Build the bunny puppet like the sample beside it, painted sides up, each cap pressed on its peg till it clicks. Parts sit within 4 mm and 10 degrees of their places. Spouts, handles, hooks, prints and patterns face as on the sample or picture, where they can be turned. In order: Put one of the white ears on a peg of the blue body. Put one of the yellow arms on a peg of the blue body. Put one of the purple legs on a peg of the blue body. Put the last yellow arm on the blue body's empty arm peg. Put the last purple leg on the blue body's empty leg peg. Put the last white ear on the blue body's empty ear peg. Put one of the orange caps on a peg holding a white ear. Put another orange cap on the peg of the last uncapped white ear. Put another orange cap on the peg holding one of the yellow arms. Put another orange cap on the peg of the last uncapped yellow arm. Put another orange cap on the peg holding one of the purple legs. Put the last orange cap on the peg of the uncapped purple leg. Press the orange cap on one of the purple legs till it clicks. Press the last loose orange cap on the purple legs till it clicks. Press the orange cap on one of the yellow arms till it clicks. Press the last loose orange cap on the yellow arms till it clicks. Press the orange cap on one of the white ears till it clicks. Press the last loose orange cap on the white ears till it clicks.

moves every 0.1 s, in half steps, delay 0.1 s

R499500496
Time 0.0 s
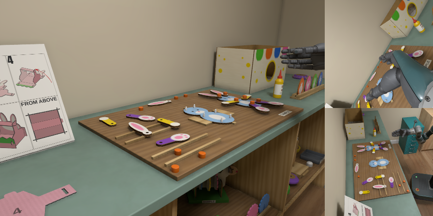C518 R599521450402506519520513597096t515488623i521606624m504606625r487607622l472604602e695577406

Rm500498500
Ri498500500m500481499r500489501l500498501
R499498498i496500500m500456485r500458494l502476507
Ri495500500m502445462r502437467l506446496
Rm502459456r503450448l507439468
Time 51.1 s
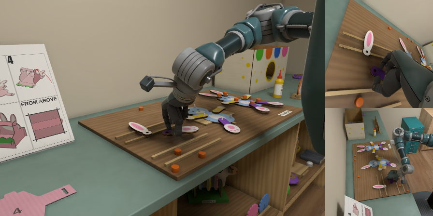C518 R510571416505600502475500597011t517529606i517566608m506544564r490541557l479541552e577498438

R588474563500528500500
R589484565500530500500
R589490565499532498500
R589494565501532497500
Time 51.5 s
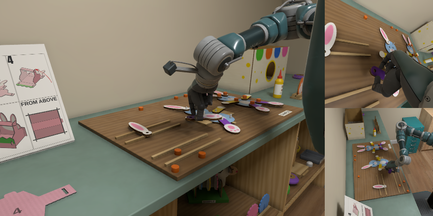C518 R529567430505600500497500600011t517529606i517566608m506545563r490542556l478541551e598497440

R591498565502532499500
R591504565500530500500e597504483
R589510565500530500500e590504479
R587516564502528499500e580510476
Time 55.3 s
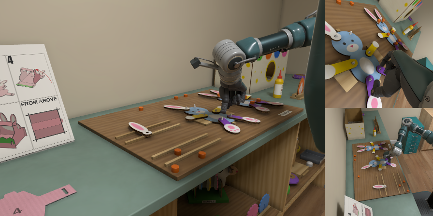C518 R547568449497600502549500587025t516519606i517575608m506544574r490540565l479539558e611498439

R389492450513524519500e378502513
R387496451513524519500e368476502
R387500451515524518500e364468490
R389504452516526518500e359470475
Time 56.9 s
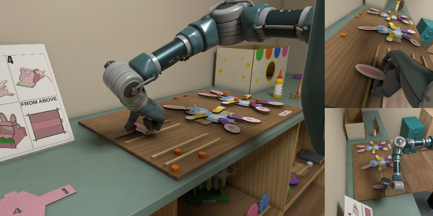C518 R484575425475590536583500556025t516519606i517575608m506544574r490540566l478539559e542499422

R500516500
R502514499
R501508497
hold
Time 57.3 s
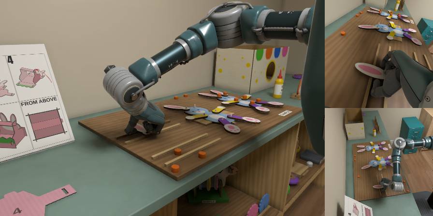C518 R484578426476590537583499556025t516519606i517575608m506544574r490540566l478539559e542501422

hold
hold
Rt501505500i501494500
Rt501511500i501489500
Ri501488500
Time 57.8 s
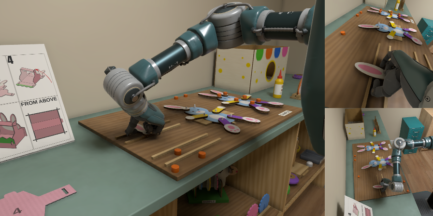C518 R484578426476590537583499556018t517524606i517569608m506544574r490540566l478539559e542501422

Rt501507500i501490500
Rt499496499i500498498
Rt499500498i501496497m500500498r500500498l501500499
Rt499504497i501494496m500500497r500500497l501500497
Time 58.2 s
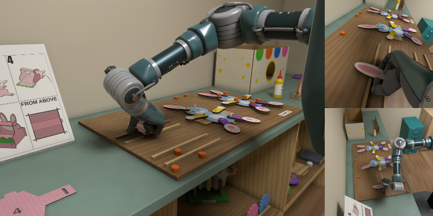C518 R484578426476590536583499556016t517523607i518565607m506544573r490540565l479539559e542501422

Rt500505498i501495498m500500497
Rt500507498i501492498m500500497r500500497l501500497
Rt500506498m500500497r500500497
Rm500500497l500500498
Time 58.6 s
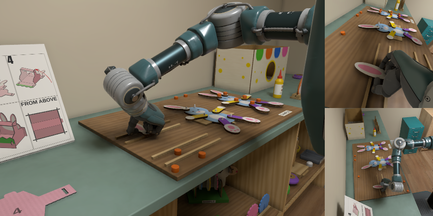C518 R484577426476590537583499556015t517525607i517566609m506544569r490540561l479539555e542501422

Rm500500497r500500497l500500498
hold
R504492505i502491496m500500497r500501497l500501498
R511476513
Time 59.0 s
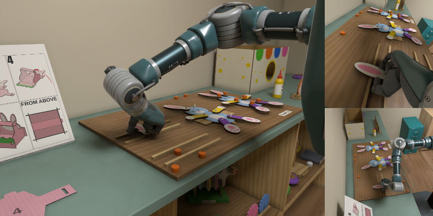C518 R485577426476590536583499556015t517525607i517566609m506544566r491540558l479540553e542501422

R525462536m500500497
R544458561500502500500m500501498r499501499l500501499
R557466582500504500500
R562474591500506500500t500503498i501493497l500501499
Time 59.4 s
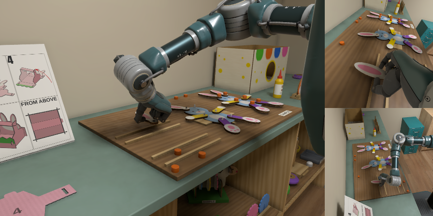C518 R493570438476590537583500555015t517525607i518566609m506545563r490541557l478541551e553495429

R563482595500506500500t500501498i500495497r500502499
R565490594502506499500m500500502r500501500l500500501
R565494594502506499500i501495498r500500501
R562498593502506499500r500500502
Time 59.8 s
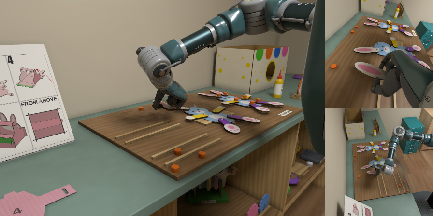C518 R506567459478590538586499552016t517524607i517566608m506545564r490542557l478541552e568492435

R563504595500506500500
R563508595500506500500
R564512592e550502511
R564518591502504499500t500502499m500499501l501499501
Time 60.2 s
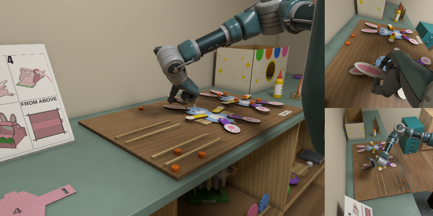C518 R521570482479590538587499548016t517524607i517566608m506545565r490542558l478541552e581492439

R554518579502504499500t500503499
R540520556i501494497m500500499r500500499l501500500
R523514532t500504498i501493497r500500498l500501499
R510506511m500501498
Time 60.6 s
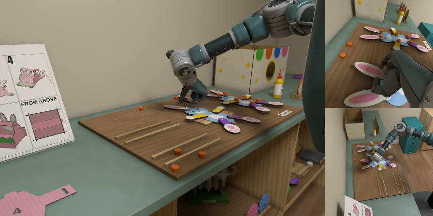C518 R529573493480590539588499547015t517525607i517566608m506544564r490542558l479541552e586495440

Rr500501498l500501499
hold
Rm500500499l500500499
Rt499504497
R499498498500502500500
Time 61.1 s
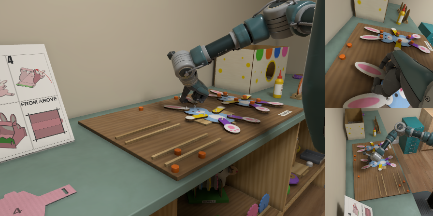C518 R529573493480590539588499547015t518525607i517566608m506545563r490543556l478542551e586495440

hold
R501498496i501492497
hold
hold
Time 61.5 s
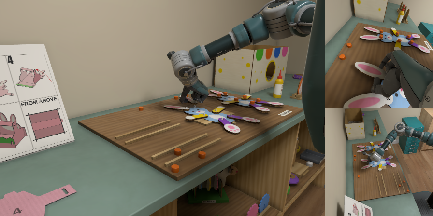C518 R529573493481590539589499546015t517525607i517566609m506545563r490543556l478542551e586495440

hold
hold
R501502497
R501506497500498500500t499505498i502491496
R501508497
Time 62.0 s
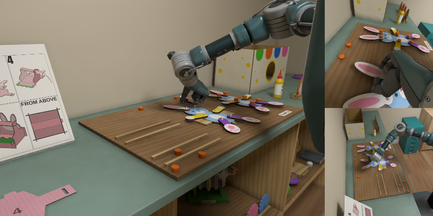C518 R529574493480590539588499547015t517525607i517566609m506545563r490543556l478542551e586495440

R501508497
R501508497t500505497
R499510496
R499510496t500501498i501494497
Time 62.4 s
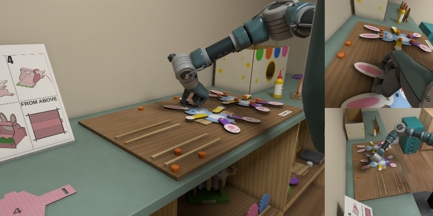C518 R529577493480590539588499547015t517525607i518566609m506545563r490543556l478542551e585496440

R499508498m500500501r500499501l501500501
Ri501495498m500499502r500499502
R501500497l501499502
Rm500500502
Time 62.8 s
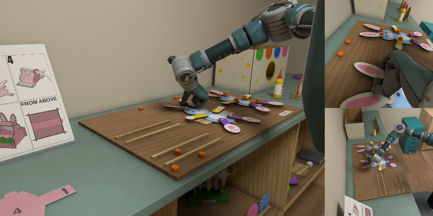C518 R529578493480590539588499547015t517525607i518566608m506544565r490542558l479541552e585497440

hold
hold
Rt500501499i500497499
R499496498t499500500i500499500m500500499
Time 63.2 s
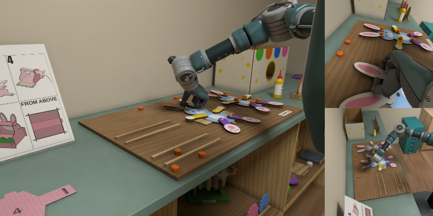C518 R529578493480590539588499547016t517525607i518566608m506545566r490542558l479541553e585497440

Rt500499500i500501500
Rt500498500i500502500
Rt500497500i500503500
R501496496t500496500i500503500
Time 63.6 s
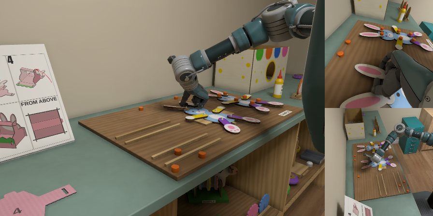C518 R529577493480590539588499547019t517522607i518569609m506545565r490542558l479541553e585497440

R501492496t499495500i499507499m500499504r500500502l500500502
R499484498m500500506r500500503l500499504
R498468501504496501500t499499500m500500506r500500504
R498452507508488504500t500501500m500500505l500500503
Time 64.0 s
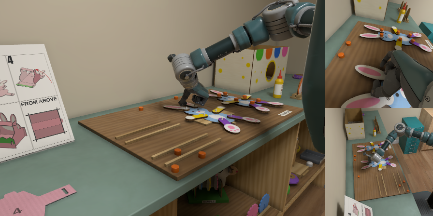C518 R529573493479589540587499549026t516518607i517575608m506544571r490542562l479540556e586495440

R492438526513476508500m500499504r500500502l500500502
R486438547517466513500r500500502l500500502
R485462549515470512500
R488488540509480508500
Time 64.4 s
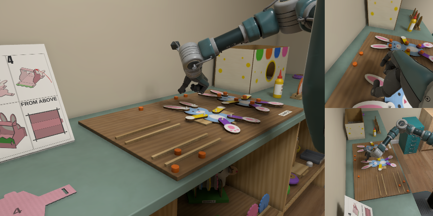C518 R526563501465583543577499564025t516519607i517575608m506543574r490542564l478540559e595491440

R490500522506490504500r500499501
Rl501499501
hold
Rr500499501
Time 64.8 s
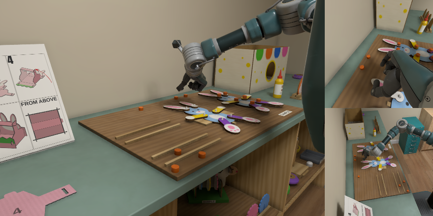C518 R525563504462582543574499567025t516519607i517575608m506543574r490541565l479539560e595492440

hold
Rt501498504i499503506
Rt503491512i498512514
Rt502480516i498523515
Rt498473512i500525509
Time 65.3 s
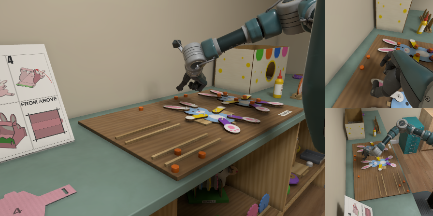C518 R525563504462582543574499567035t518514615i515584619m506543574r490540566l479539560e595492440

Rt498478504
Rt498489500
Rt498496499i500501500
hold
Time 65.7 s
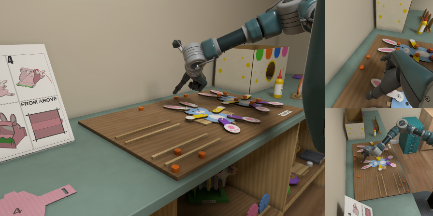C518 R525563504462582543574499567070t516488623i515604624m506543574r490540566l479539560e595492440

hold
R499496498t500506501i500498500
R499492503t500512502i500493502
R494490508t500515501i500488501
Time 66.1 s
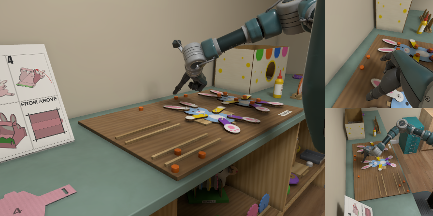C518 R525563505462582543574499567067t515492624i515603624m506543574r490540566l479539560e595492440

R492492515t500512500i500484501
R490496522t500510500
R489498529t500511500i500489500
R486502534t500514500i500488500
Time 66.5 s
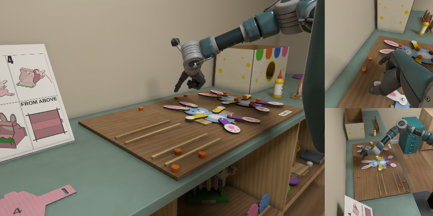C518 R523562509462582543574499567043t515507625i515587625m506543574r490540566l479539560e592492440

R485510537t500512500i500488500
R485516539t500509500i500488500
R485520537t500499500i500497500
R487524530t500505499i500493499m500500499r500500499l500501499
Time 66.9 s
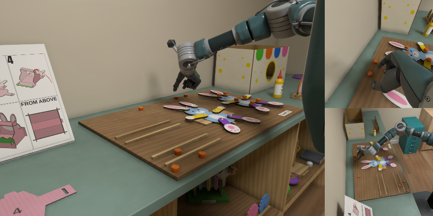C518 R519565519462582543574499567022t515521625i515572626m507543574r490540566l479539560e585497440

R490524522t500502500i500498500m500501500r500500501l500501500
R495522516t500502499i500497499r500500501
R497518511t501507499i501493499m500500499r500500499l500500499
R497516505t500501500i500499500m500500501r499500500l500499500
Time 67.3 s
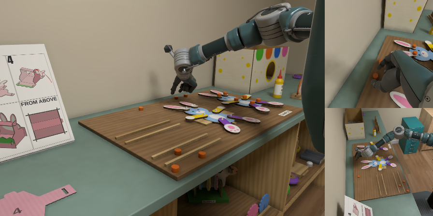C518 R518570523462582543574499567017t515524624i516568625m507544573r490540566l479540559e580501439

R498510501t500505500i500496500m500500499r500500499l500500499
R499504498t499498501i499504501m500500501r500500501l500500501
hold
hold
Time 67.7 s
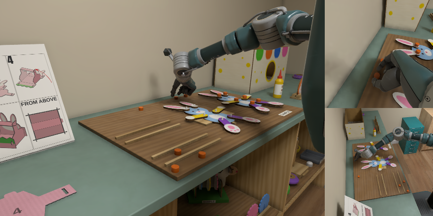C518 R517572524462582543574499567015t515526624i515567625m507544574r490540566l479539559e579502439

R501504497t500499500
R501510497500502500500
R502514499
R501512497
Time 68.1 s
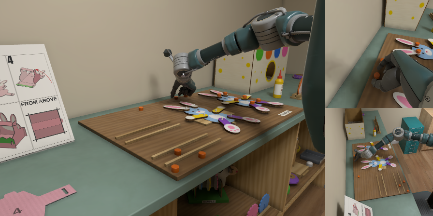C518 R518574524462582543575499567017t515524625i515569626m507544574r490540566l478539560e578504439

R501508497
hold
hold
R499498498t500503500i500497500
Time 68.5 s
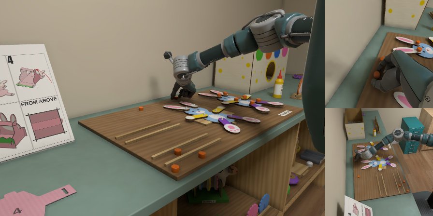C518 R518575524462582543575500567017t515524625i515569626m507544574r490540566l478539560e578504439

Rt499509500i500491500
R501496497t499503500i500496500
Rt500507498i501493498m500500498r500500498l500500498
Rt500509498i501492498m500500497r500500497l501500497
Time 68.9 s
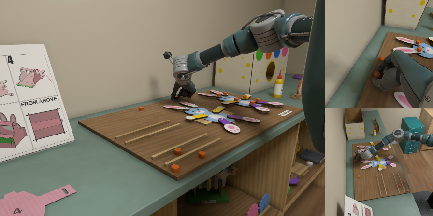C518 R518575524462582543575499567007t515531624i516561625m507544573r490540565l478539559e578504439

Rm500500497r500500497
Rm500500497r500500497l501501497
Rm500500497r500500497
R499498496t501506498i501494498m500500497r500500497l500500498
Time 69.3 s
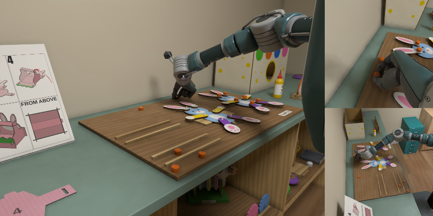C518 R518575524462582543575499567005t515532624i515561625m507544570r490540562l479540556e578504439

Rm500500497r500500497l500500498
hold
Rm500500497r500501498l500501498
hold
R501496496
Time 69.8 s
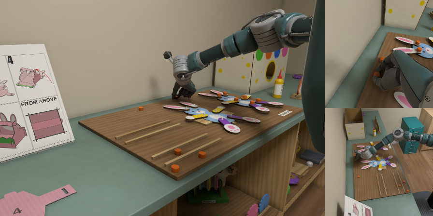C518 R518575524462582543575499567005t515532624i516560625m507544565r490541558l479541553e578504439

R503482489m500501499r499501499
R503466478500502500500
R505456452500508500500e518460503
R509456425500512500500
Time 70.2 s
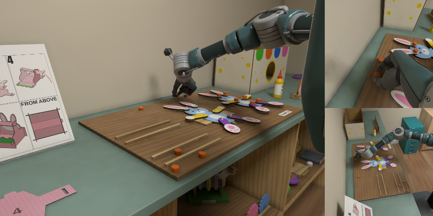C518 R519568517463582545577500564005t515532624i516560625m507545565r490542558l478541552e581499439

R510464404500514500500
R512476397500516500500
R511490393499518498500
R511500393499518498500
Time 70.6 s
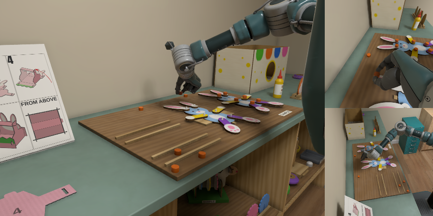C518 R521564499468582548583499556005t515532624i516560625m507545564r490542558l478541552e586492439

R509510394500516500500
R510516402500516500500
R508520423498512501500
R504518448498508501500
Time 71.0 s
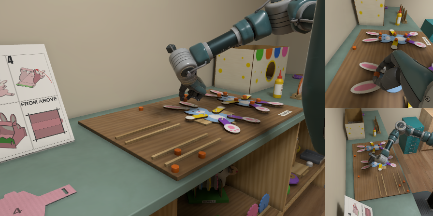C518 R523567480473582551588500547005t515532624i516560625m507545564r490542558l478541552e586492439

R502512474
R501504489
R501500496
hold
hold
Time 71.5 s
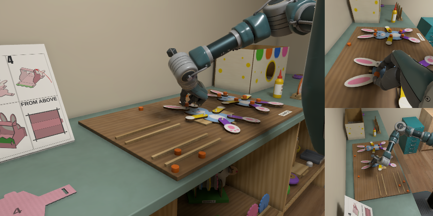C518 R524569477474582551589500545005t515532624i516560625m507545564r490542558l478541552e585493439

R500502500
R500504500
R502506499
R501506497
R501508497
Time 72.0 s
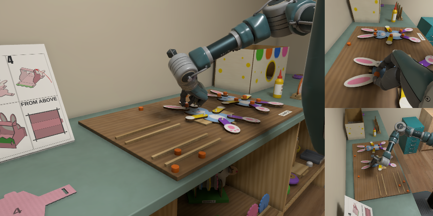C518 R524570477474582551589500545005t515532624i516560625m507545564r490542558l478541552e585494439

R499508498
hold
hold
hold
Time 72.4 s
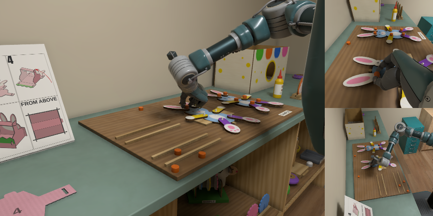C518 R524571477474582551589500545005t515532624i516560625m507545564r490542558l478541552e585495439

Rt500503499i500497499
R499502498t499500500i500499500
Rt500499500i500501500
Rt500498500i500502500
R501498497t500498500i500502500
R501496497t500497500i500503500
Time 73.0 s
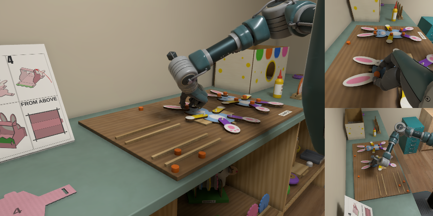C518 R524572477474582551589500545009t515530624i516563625m507545565r490542558l478541552e584495439

R501490497t500495500i500506500m500500502r500500502l500499502
R497486497m500497504r500500504l501498503
R483476499500498500500m499499506r500499503l501498503
R465468501500494500500i499502500m499500506r500500502l501498503
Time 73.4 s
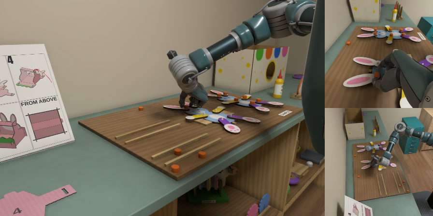C518 R523569478474582551589500546015t515525624i516568625m507543569r490541561l479539555e584494439

R432468506500488500500m500501505r500500502l500500502
R404474509502484499500m500500502r500500502l500500502
R388490512502480499500m500500502r500500502
R384504511500478500500r500500502l501500502e415514478
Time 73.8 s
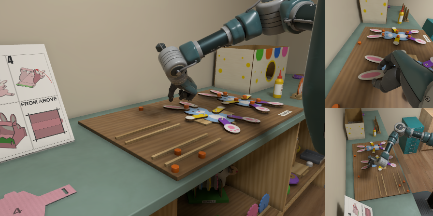C518 R504564480469582548583499555016t515525624i515570625m506543573r490541563l478539558e572493437

R390518511500480500500r500500502
R400528510501482502500
R427532507501486502500r500499501
R455528504503490501500r500499501
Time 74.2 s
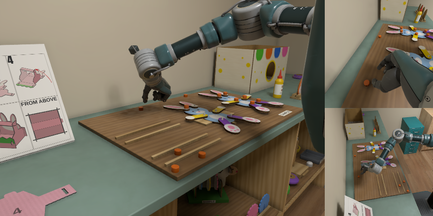C518 R485569482463582544576500565016t515525624i515570625m506543574r490541565l479539559e557499431

R479516501
R495506497500498500500
hold
hold
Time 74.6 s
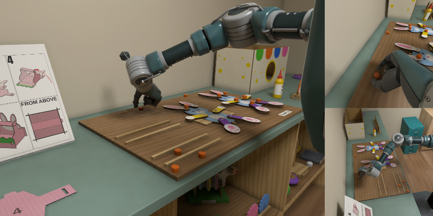C518 R481572482462582543574500567016t515525624i515570625m506543574r490540566l479539559e554501430

hold
hold
R499504498
R500510500
R500516500
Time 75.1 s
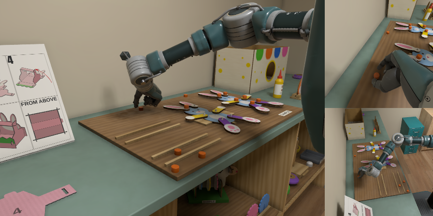C518 R481573483462582543574500567016t515525624i515570625m506543574r490540566l479539559e554502430

R502514499
R501508497
hold
Rt500499501
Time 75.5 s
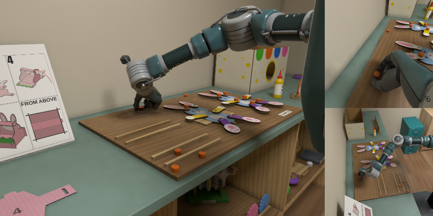C518 R481575483462582543574500567017t515525624i515570625m506543574r490540566l479539559e554503430

hold
Rt500501500i500498500
Rt500507500i500493500
R499498498t500511500i501489500
Rt500506500i501494500
